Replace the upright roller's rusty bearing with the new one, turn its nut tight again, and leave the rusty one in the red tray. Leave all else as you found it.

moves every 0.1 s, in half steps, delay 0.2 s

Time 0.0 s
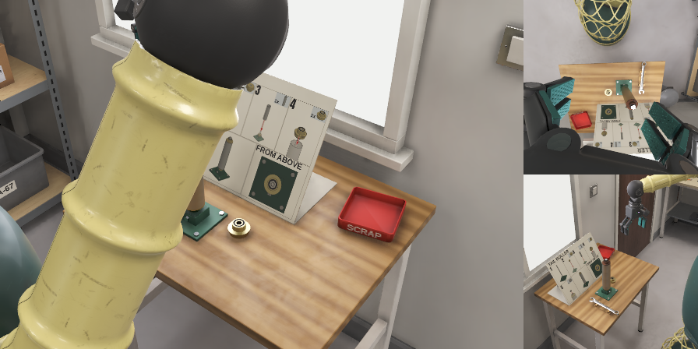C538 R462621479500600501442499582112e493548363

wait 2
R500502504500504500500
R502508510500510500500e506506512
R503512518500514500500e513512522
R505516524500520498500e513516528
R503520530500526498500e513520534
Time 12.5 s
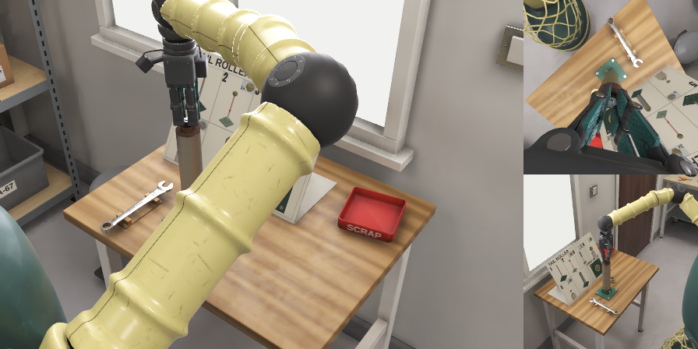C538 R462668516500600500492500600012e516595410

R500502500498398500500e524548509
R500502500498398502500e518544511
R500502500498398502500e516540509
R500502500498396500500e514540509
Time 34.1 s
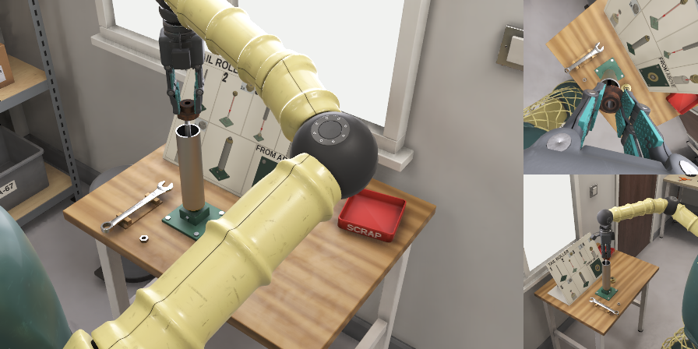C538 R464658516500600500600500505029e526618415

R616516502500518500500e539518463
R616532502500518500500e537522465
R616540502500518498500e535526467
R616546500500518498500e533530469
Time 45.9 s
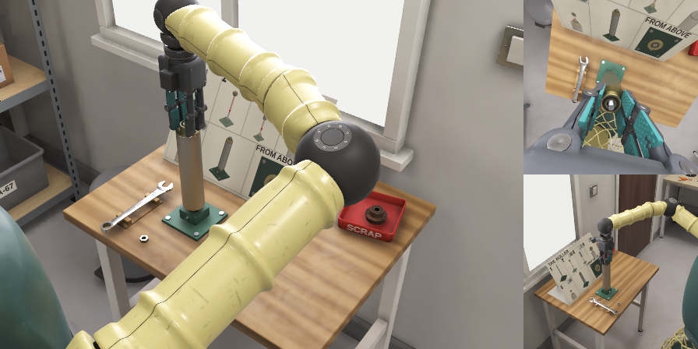C538 R462672516500600500581500442035e527623415

hold
hold
R500476500
R496450498500498500503
R486432491500494500503e490470496
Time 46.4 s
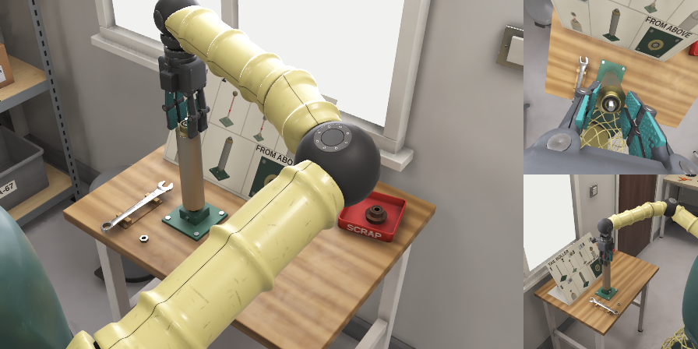C538 R462672516500600500581500442043e527623415

R471432481500488500500e490472496
R453460468500482498500e492478496
R436496456500476500500e496492500
R432542455500474500500e504518506
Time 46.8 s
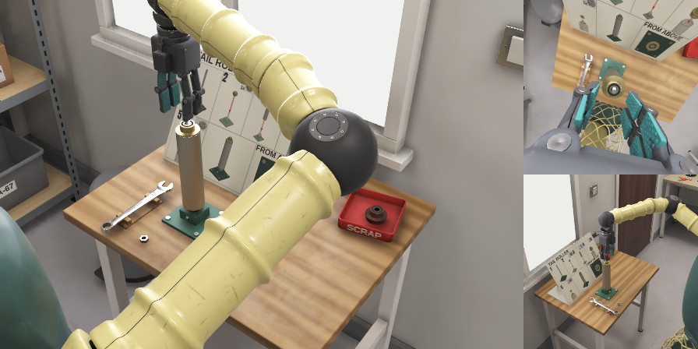C538 R459659514500600500584500446046e525616414

R436578456500474500500e506536512
R447602464498474500500e509550514
R459610474498476502500e509558516
R471614479500476502500e511566516
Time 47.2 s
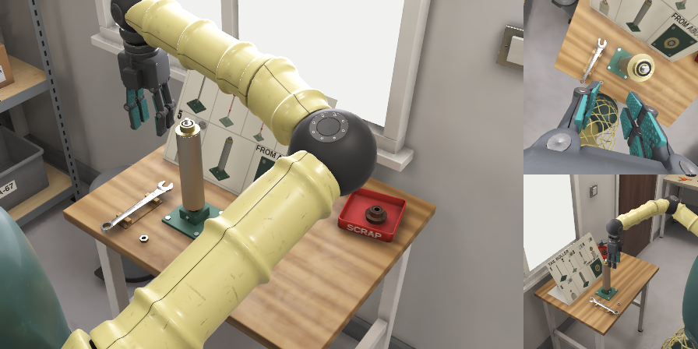C538 R445667504501600501593500463046e525619415

R479618483500474502500e511568514
R483620487500474500500e507566514
R486620491500474500500e505570514
R490618494500474502500e502566512
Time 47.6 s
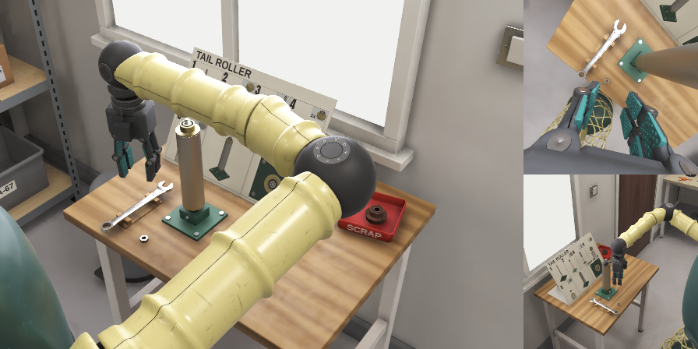C538 R438692499500600500598500481046e527632419

R494614496500476502500e498562512
R498592498500480500500e502552506
R498564498500486500500e498538506
R500536498500492500500e500520502
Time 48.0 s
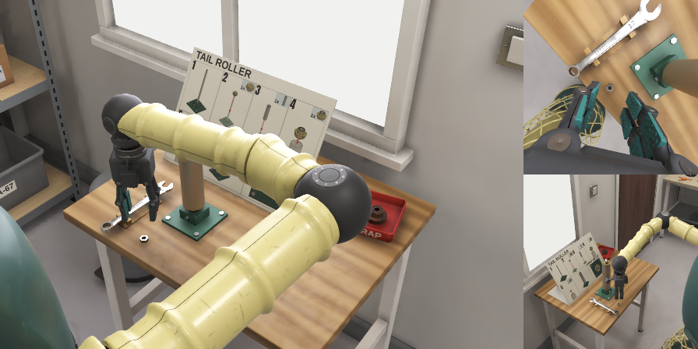C538 R436719498500600500600500501046e528647422

R502514500
hold
hold
hold
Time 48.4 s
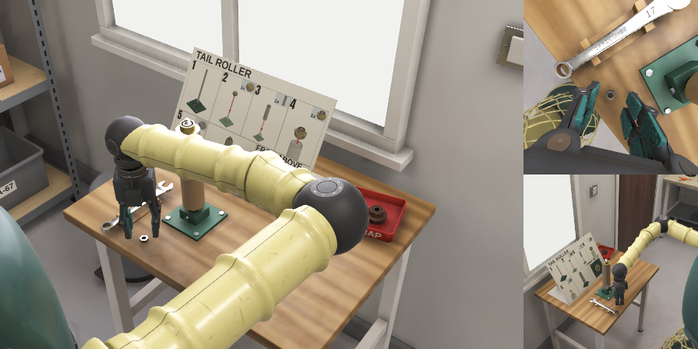C538 R436728498500600500600500508046e528652422

R498518500500500500484
R498534500e500520502
R500534500e502522500
R500524500500502500500e502514504
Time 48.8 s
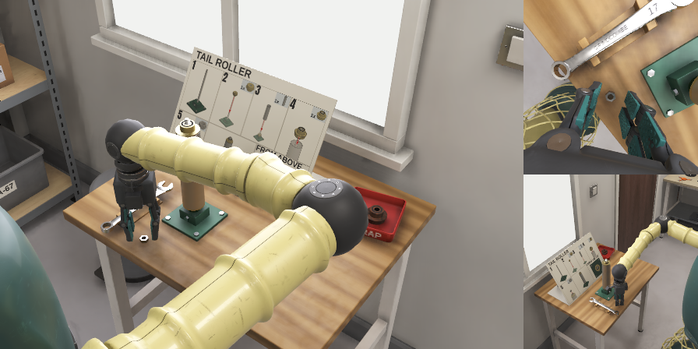C538 R436731498500600500600500508032e527653423

R500514500
hold
R500502502500500500470
hold
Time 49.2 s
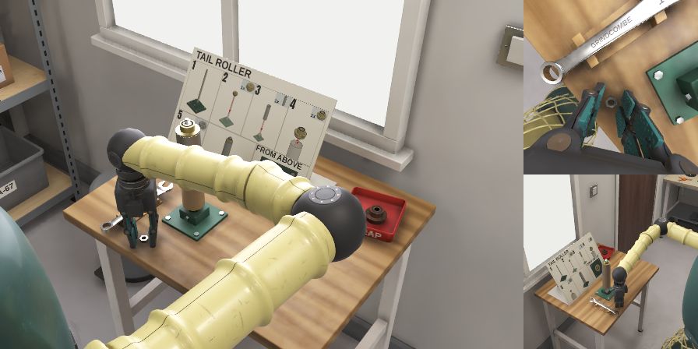C538 R436735498500600500600500507030e527656423

hold
hold
hold
hold
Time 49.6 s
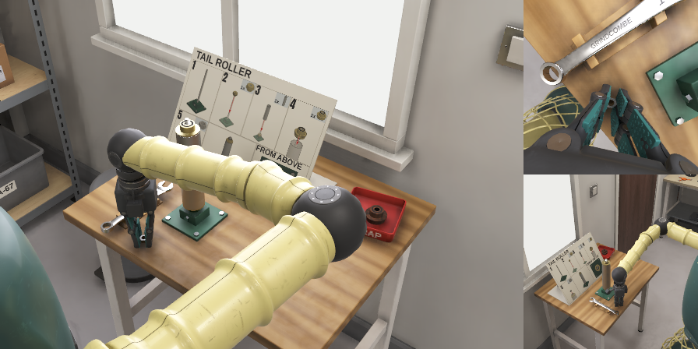C538 R435735498500600500600500507012e527657423

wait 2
R500478500500498498500
R502452500500494500500e500474498
R502422500500492500500e506464492
R504400502500490500500e506450490
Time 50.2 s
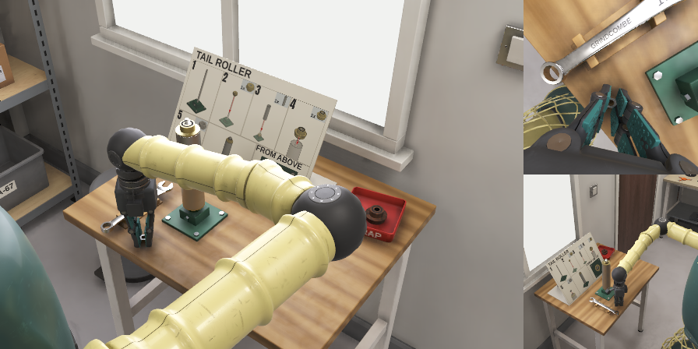C538 R436734498500600500600500508012e527655423

R506388506500490500500e500440492
R506384508498490500500e500442490
R512386510498488500500e498444490
R516386511500488500500e498444488
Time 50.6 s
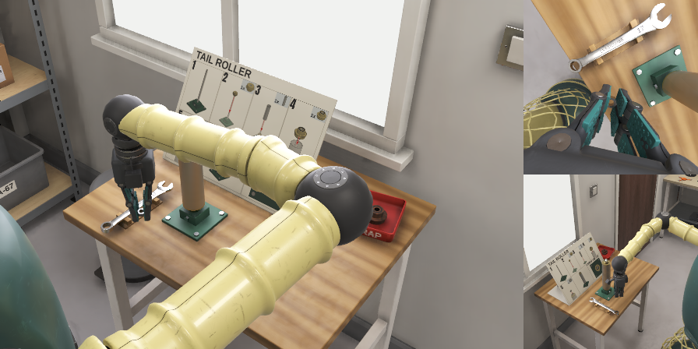C538 R437713499500600501599500515012e528644421

R521388513500490500500e494444490
R527390519498490500500e494450490
R533390525498488500500e494454490
R541398528500488498500e492458492
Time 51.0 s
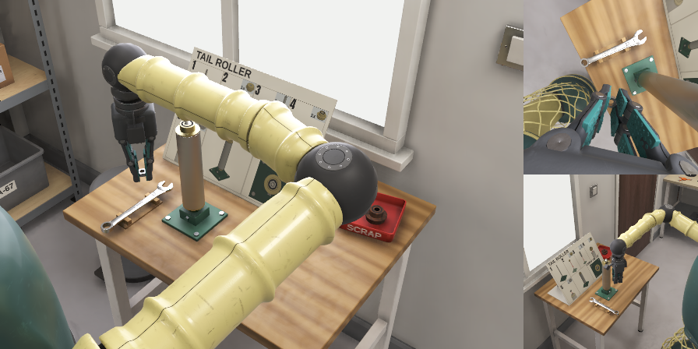C538 R440687501500600500597500523012e528632418

R551406534500490498500e492460492
R560418540500490500500e492470496
R562448544500488500500e496486498
R558484540500490498500e500502500
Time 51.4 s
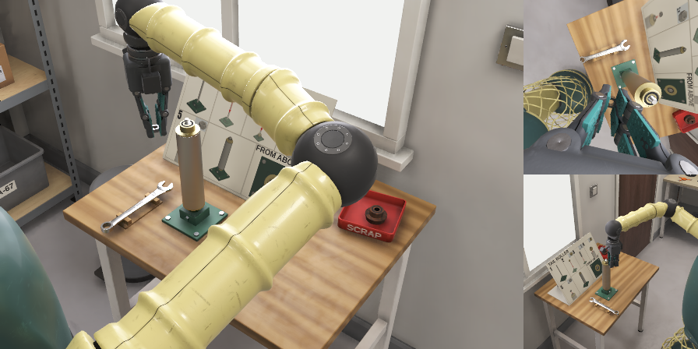C538 R449664507500600500595500532012e526622416

R541516528502492498500
R523534515502494498500
R510528506
R502514502500498500500
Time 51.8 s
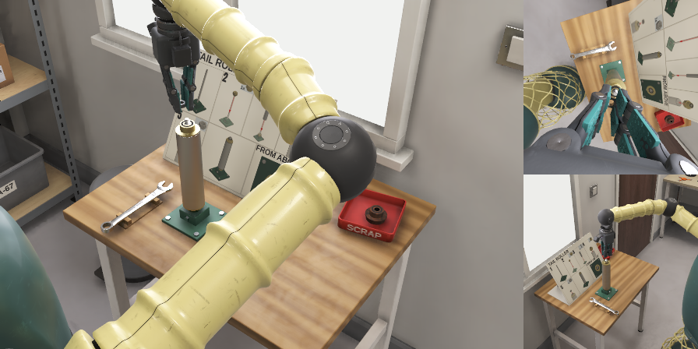C538 R461659515500600500592500539012e526622416

hold
hold
hold
R500510500
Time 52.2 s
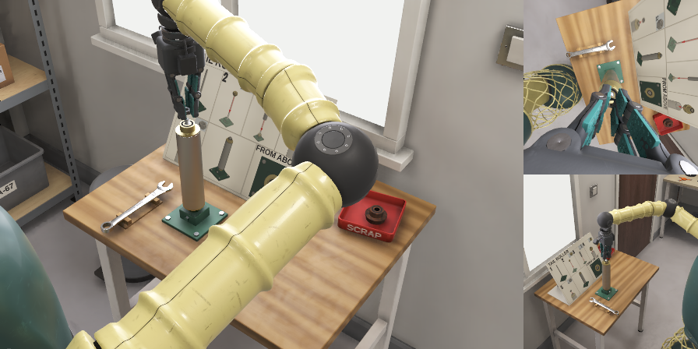C538 R462663516500600500591500541012e527624416

R500520500
R500520500e504516502
R498514500
R498512500
